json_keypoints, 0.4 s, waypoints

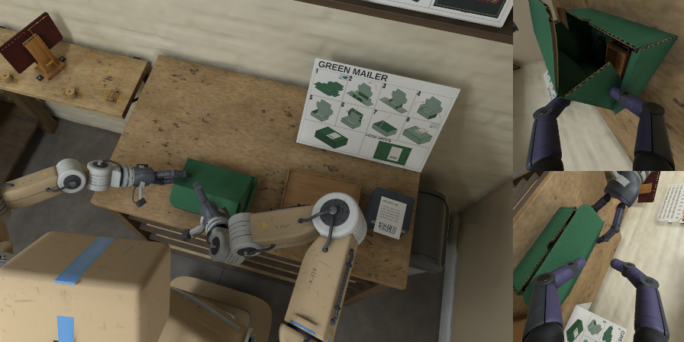R 374 35 1058, 60 56 -57, 41 40 82, 37, tips 0 -28 146, 0 26 146. L 440 132 962, 40 -78 -48, -4 51 -86, 44, tips 0 26 144, 0 -35 147. Base. Camera 62 -215 2073, 38 11 -92, 28 -96 0
{"right": {"points": [301.9, -32.6, 1126.5, 362.3, 23.6, 1034.8, 385.5, 46.4, 1082.0], "thumb": [0.0, -27.7, 145.5], "index": [0.0, 26.3, 146.1]}, "left": {"points": [391.5, 226.0, 1019.8, 438.7, 148.8, 934.6, 440.9, 116.0, 990.0], "thumb": [0.0, 25.7, 144.1], "index": [0.0, -35.3, 146.7]}, "base": [0.0, 0.0, 0.000]}

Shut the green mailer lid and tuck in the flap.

{"right": {"points": [303.8, -22.4, 1080.8, 366.9, 36.0, 992.2, 389.8, 56.9, 1041.4], "thumb": [0.0, -28.1, 145.6], "index": [0.0, 27.1, 146.2]}, "left": {"points": [391.0, 224.4, 1016.8, 437.6, 148.8, 929.1, 440.3, 113.4, 987.8], "thumb": [0.0, 32.4, 145.8], "index": [0.0, -32.6, 146.9]}, "base": [0.0, 0.2, 0.001]}
